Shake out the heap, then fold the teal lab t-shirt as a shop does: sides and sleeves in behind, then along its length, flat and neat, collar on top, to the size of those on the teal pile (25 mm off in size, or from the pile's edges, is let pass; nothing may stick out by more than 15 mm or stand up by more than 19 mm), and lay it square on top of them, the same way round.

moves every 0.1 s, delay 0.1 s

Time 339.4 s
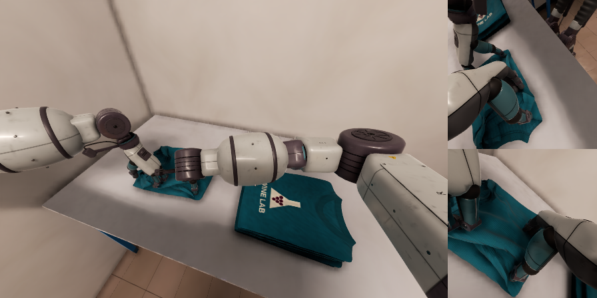C543 R470634349500600501502499600116t522492652i530628654m506628654e585567317 L420626342464593507409463518065t521485653i530399654m506399654e335547273 E509543

L493507502
L490502502
L488500503
L487500503
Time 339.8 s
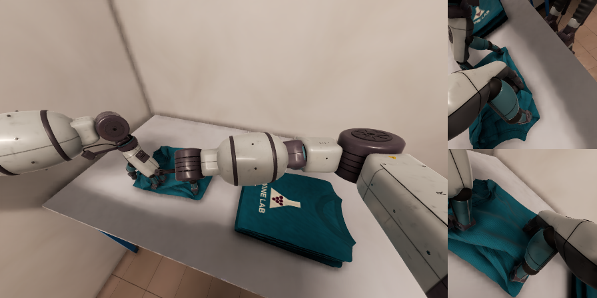C543 R470634349500600501502499600116t522492652i530628654m506628654e585567317 L417628343464593508409463519066t521485653i530399654m506399654e335548272 E509543

Rt500502501m501500501 L487501503
L488501503
L489501503
L490500502
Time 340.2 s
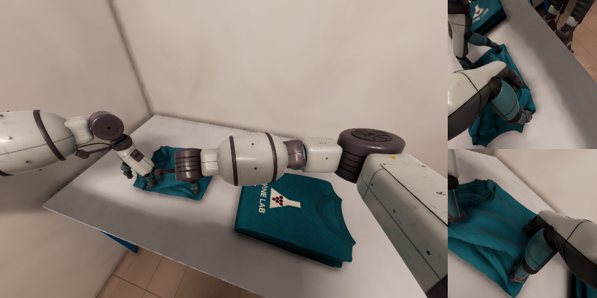C542 R470634350500600501502499600117t522491652i530628654m506628655e585567317 L412628344464593508409463519066t521485653i530399654m506399654e333547269 E509543

R500504500 L492500502
Rt501502500m500500499 L494501502
Rm499500499 L497501501
hold
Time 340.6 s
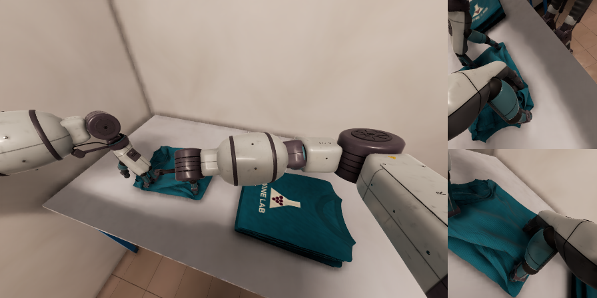C542 R470634350500600501503499600116t522492652i530628654m506628655e585567317 L409628344464593508409463519066t521485653i530399654m506399654e333547268 E509543

R500503500
Lm500500501
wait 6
Lm500500499
Rm500499501
hold
hold
Rm500499500
Lm500501500
hold
hold
hold
Rt500501500
hold
hold
hold
hold
Lm499500501
hold
hold
Lm500501500
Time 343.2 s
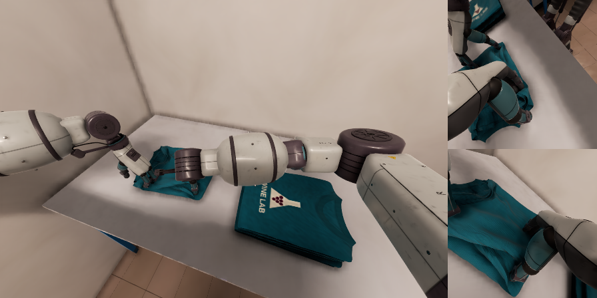C542 R470634349500600501502499600116t522492652i530628654m506628655e585567317 L409628344464593508409463519066t521485653i530399654m505399655e333547268 E509543

Rt501501500
Lm501501500
hold
hold
hold
Lm500500499
hold
Rm500500499
hold
R500504500
hold
R500503500m500499501
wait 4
R500504500 Lm500500501
hold
R500503500 Lm500500501
Ri500499500
R500504500i500498500
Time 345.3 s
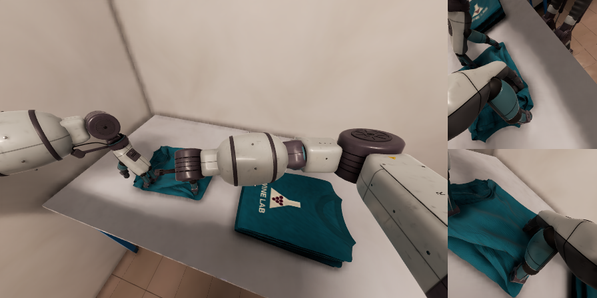C542 R470634350500600502502498600117t522491651i530627654m506628654e585567317 L409628344464593508409463519066t521485653i530399654m506399655e333547268 E509543

Ri500497501 L499502501
Ri500496501m500500501 Lm500500499
Ri500495502 L500503500
Ri500495501
Ri500495501 L500503500
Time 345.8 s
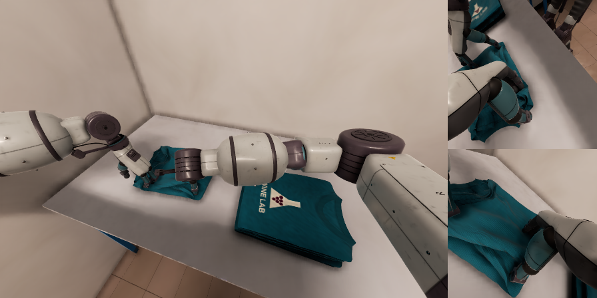C542 R470634350500600502502498600115t522491651i530623655m506628655e585568317 L408629344464593508409463519066t521485653i530399654m506399654e333547268 E509543

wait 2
Ri500498500m500500499
R500503500i500497500
Ri500497500
Ri500498501 Lm500500501
Ri500498501
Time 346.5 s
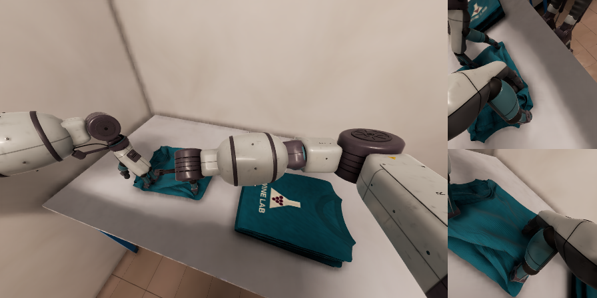C542 R470634350500600502502498600111t522492652i530618656m506628654e585567317 L408629344464593508409463519066t521485653i530399654m506399654e333547268 E509543

Rt501501500i500497501
L498501501
Rt502501500 L495502502
L493502502
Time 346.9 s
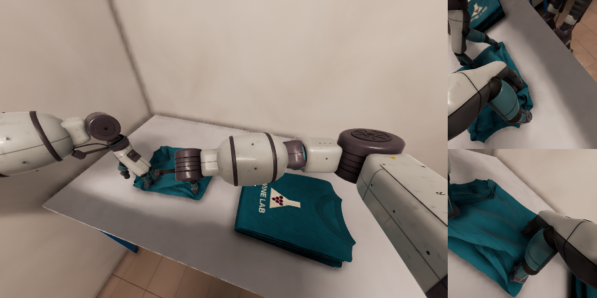C542 R470634350500600502502499600110t522492652i529616657m506628654e585568317 L408629344464593508409463519066t521485653i530399654m506399655e333547268 E509543

R500504500 L493502501
Rm500500501 L494502501
Rt502501500 L494502502
Ri500499500 L493502502
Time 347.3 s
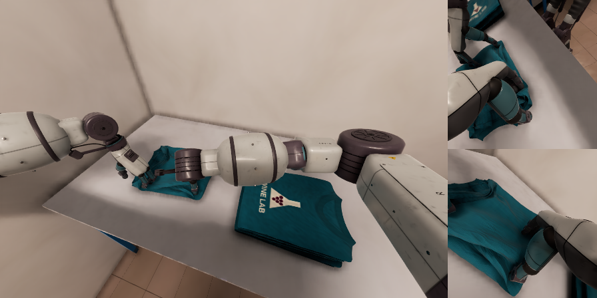C542 R470634350500600502502498600110t523492652i530616657m506628654e585568317 L406629345464593508409463519066t521485653i530399654m506398655e332547267 E509543

L492502502m500501500
Rt502501500i500500501 L492502502i501500501
L493502502
Ri500500499 L495502501m500502499
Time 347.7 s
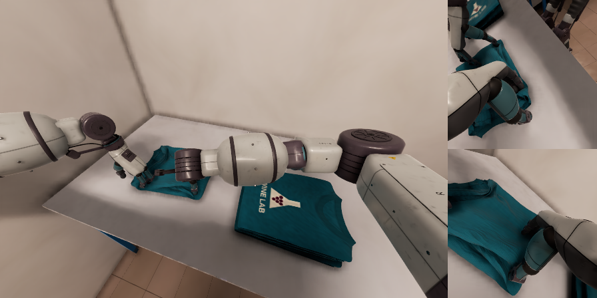C542 R470634350500600502502498600110t524492651i530616657m506628655e585568317 L403629345464593508409464519067t521485653i530399654m506398655e332547265 E509543

Ri500501499
Ri500504499 Li500501500
Ri500509498
Ri500512497 Lm500503500
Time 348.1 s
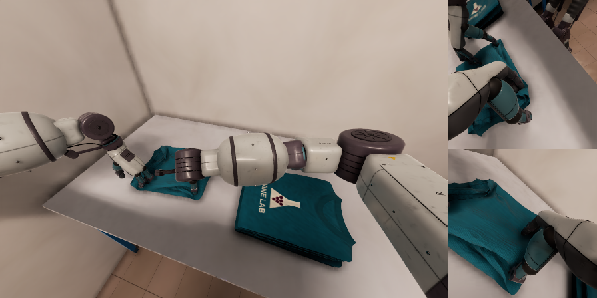C542 R470634350500600502502498600108t525492651i530614658m506628655e585568317 L402629345464593508409464519067t521485653i530398655m506398654e331547265 E509543

Ri500512496m500500499
Ri500511496 Li499501499
Ri500510497
Ri500510496m499500500
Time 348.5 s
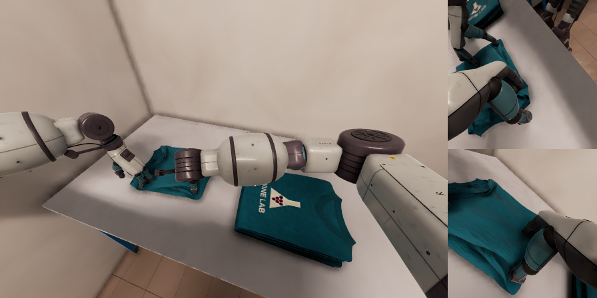C542 R470634350500600502502498600113t525492651i529622656m506628654e585568317 L402629345464593508409464519067t521485653i530399655m506398654e331547265 E509543

Ri501508497 Li500501500m500502501
Ri501505498
hold
Rt500500501m499500501
Lm501503500
Rt499501501
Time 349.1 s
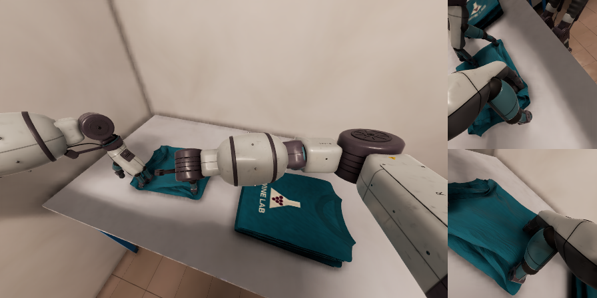C542 R470634350500600502502498600116t525492652i530629654m506629654e585568317 L402629345464593508409464519066t521485653i530399654m506399655e332547265 E509543

hold
Ri500503499
hold
Rt499500500 Li501500500m500502499
Ri500499500
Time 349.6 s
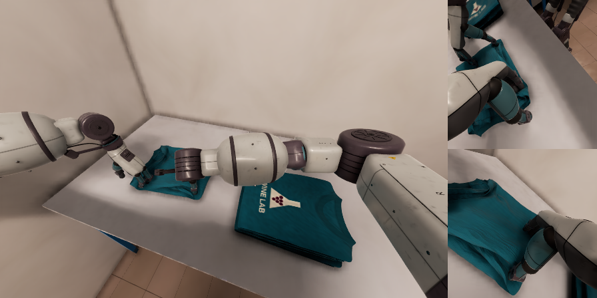C542 R470634350500600501502499600117t525493652i530631653m506628655e585568317 L402629345464593508409464519066t521485653i530399654m506399655e332547265 E509543

Rt498500500i500497501
Li500500501m500501500
hold
Lm499501500
Rt498501500
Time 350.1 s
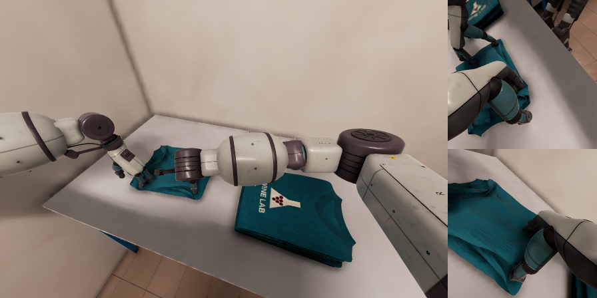C542 R470634350500600502502498600115t524493652i530627655m506628655e585568317 L402629345464593508409464519066t521485653i530399655m506399654e332547265 E509543

hold
Rm500500499 Li500500499
Ri500503499 L499502501
Rt498501500
Lm500501501
hold
Rm500500501
Rt497501500 Li499500500m501501500
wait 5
Rt497501500 Li501500501
hold
hold
hold
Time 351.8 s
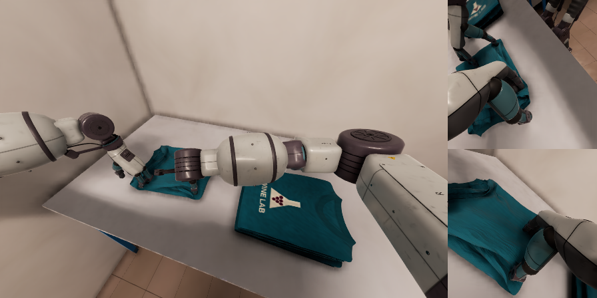C542 R470634350500600502503498600115t523493652i530628654m506629655e585568317 L402629345464593508409464519066t521485653i530399655m506399655e332547265 E509543

hold
Lm499500500
Rm500499500 Li500501499
Rt496502501
Ri500501500
Rt496502500 Lm500501500
hold
Rt497500499
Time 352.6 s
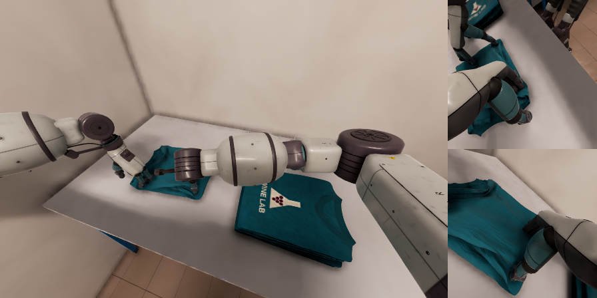C542 R470634350500600501503499600115t522493653i530629654m506628654e585568317 L402629345464593508409464519066t521485653i530399654m505398654e332547265 E509543

hold
Rt497501500m499500500 Li499499500
Rt497501500i500499500 Lm501501500
hold
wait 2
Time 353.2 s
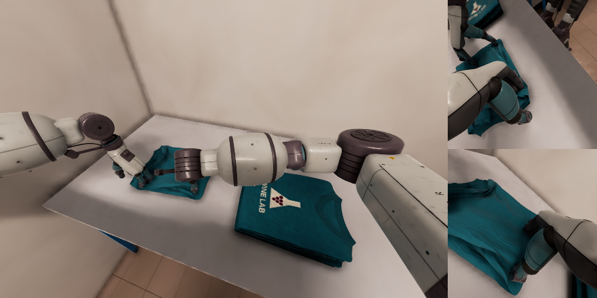C542 R470634350500600502503498600115t522493652i530628654m506628654e585568317 L402629345464593508409464519066t521485653i529399654m506399654e332547265 E509543

Li501500501
hold
Rt498501500 Lm500501500
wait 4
Li500500499
Ri499498500
Ri499496501m500501500
Ri500495501
Ri500495501 Lm499501500
Ri500495501 Li499500500
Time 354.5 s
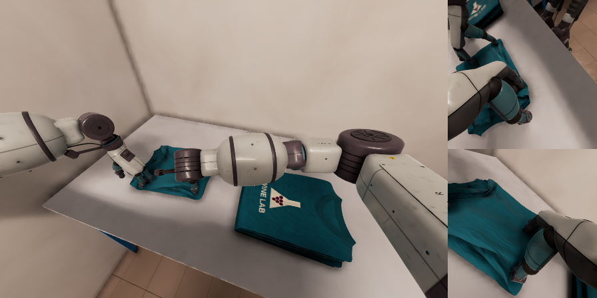C542 R470634350500600502503498600113t522493652i529624655m506628654e585568317 L402629345464593508409463519066t521485653i530399654m506399654e332547265 E509543

Ri500495501
Ri500494502
Ri500493502 Lm500501501
Li500500501
L497502500m501501501
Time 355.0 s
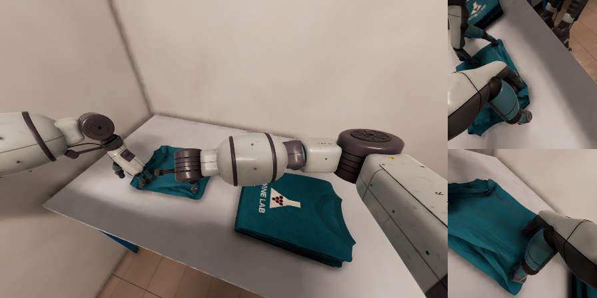C542 R470634350500600502503498600110t522493652i529617656m506628654e585568317 L402629345464593508409463519066t521485653i529399654m505399654e332547265 E509543

Ri500499500 L495503500m501501500
L494504500i501500500
Ri500501500 L494503500
L493503500
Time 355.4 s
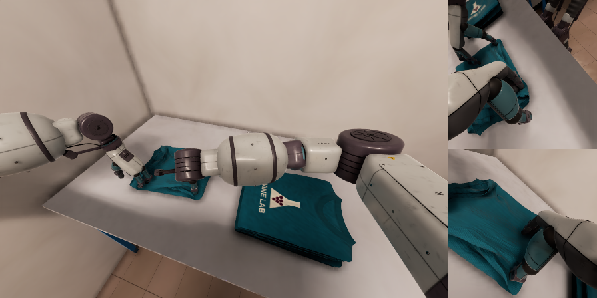C542 R470634350500600502503498600109t522493652i529615657m506628654e585568317 L401630345465593508409464519067t521485653i529398655m506398655e331547264 E509543

Ri500501500 L493503500m500502500
Ri501501499 L494504500
Ri501502499 L495504500i500502500
Ri500503499 L496503500m500502500
